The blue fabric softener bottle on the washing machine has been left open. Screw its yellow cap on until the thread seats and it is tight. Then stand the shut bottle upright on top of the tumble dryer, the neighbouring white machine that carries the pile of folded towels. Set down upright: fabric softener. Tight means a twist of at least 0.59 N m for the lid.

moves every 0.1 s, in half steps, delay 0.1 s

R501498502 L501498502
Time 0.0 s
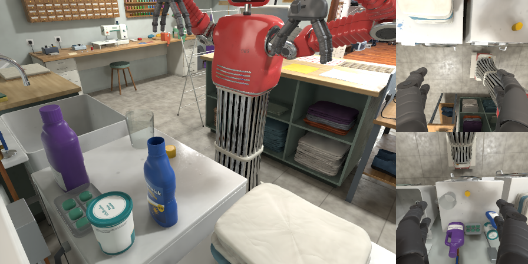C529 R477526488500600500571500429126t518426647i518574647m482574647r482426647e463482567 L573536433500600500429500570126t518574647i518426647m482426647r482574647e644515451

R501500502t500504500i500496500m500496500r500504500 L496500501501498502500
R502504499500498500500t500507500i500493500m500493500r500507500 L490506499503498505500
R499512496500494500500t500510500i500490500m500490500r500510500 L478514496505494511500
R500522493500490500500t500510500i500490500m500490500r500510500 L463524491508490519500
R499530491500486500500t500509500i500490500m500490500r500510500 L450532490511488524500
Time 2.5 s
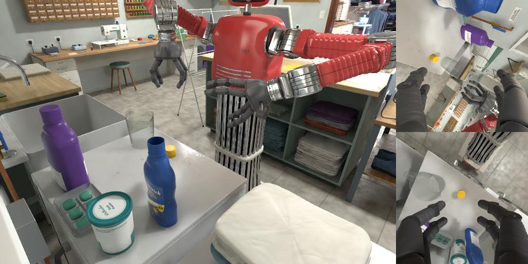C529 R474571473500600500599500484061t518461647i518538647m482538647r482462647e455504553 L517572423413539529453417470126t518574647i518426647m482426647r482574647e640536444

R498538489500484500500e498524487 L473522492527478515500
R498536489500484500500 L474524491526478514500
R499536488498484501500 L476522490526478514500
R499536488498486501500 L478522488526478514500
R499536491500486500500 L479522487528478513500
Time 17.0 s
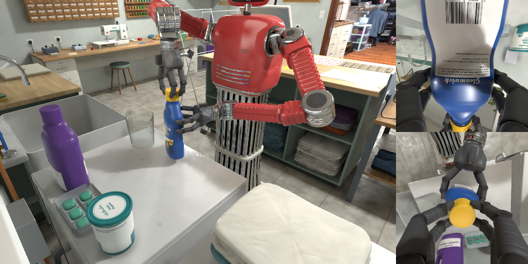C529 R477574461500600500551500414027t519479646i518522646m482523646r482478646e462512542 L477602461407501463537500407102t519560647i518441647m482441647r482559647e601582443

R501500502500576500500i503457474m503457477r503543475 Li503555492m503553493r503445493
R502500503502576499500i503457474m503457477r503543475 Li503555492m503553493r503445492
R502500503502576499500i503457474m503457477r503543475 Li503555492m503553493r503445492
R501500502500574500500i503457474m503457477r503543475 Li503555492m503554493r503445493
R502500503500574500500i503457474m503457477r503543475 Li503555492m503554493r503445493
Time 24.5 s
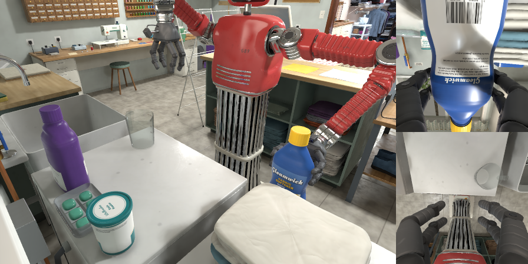C529 R473556478500600500424500565062t519461646i518539646m482540646r482462646e459492559 L567606391429501429571500429102t519560647i518441647m482441647r482559647e660546458

Li504555492m504553493r504445492
Li504555492m504553493r504445492
Li504555492m504553493r504445492
Li504555492m504553493r504445492
Li504555492m504553493r504445492
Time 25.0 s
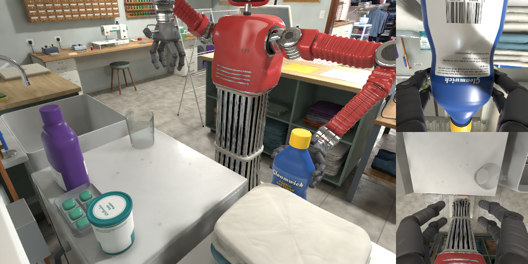C529 R473556478500600500424500565062t519461646i518539646m482540646r482462646e459492559 L567607391430501429571500430102t519560647i518441647m482441647r482559647e660546458

Li504555492m504553493r504445492
Li504555492m504553493r504445492
R499498503 Li504555492m504553493r504445492
L499492503i504555492m504553493r504445492
Li504555492m504553493r504445492
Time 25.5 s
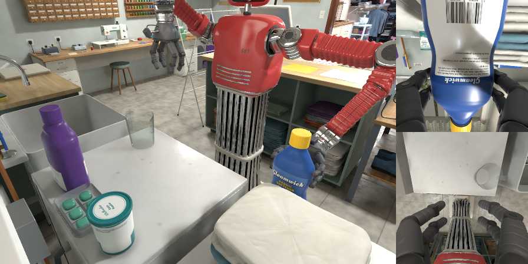C529 R473556478500600500424500565062t519461646i518539646m482540646r482462646e459492559 L567607391430501429571500430102t519560647i518441647m482441647r482559647e660546458

Li504555492m504553493r504445492
Li504555492m504553493r504445492
L502496503i504555492m504553493r504445492
L501502502i504555492m504553493r504445492
L501506502i504555492m505553493r504445492
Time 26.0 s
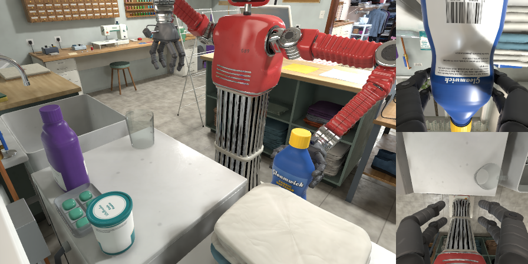C529 R473556478500600500424500565062t519461646i518539646m482540646r482462646e459492559 L567607391430501429571500430102t519560647i518441647m482441647r482559647e660546458

L501504502i504556492m505553493r505445492
L501506504i504556491m505553492r505445492
L501494502500500500500i504556491m505553492r505445492
Li504555492m505553493r505445492
L501494502i504556492m505553493r505445492
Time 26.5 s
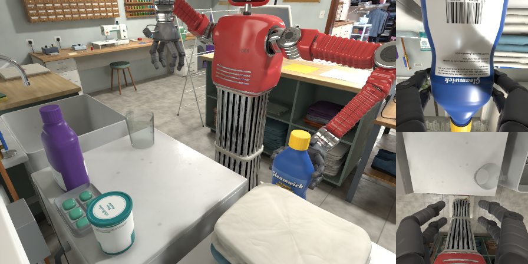C529 R473556478500600500424500565062t519461646i518539646m482540646r482462646e459492559 L567608391430501429571500430102t519560647i518441647m482441647r482559647e659547457

Li504556492m505553493r505445492
Li505556492m505553493r505445492
Li505556492m505553493r505445492
L501496502t499469499i503548495m503546496r503453496
L501498502t499487501i502521501m502520501r502480501
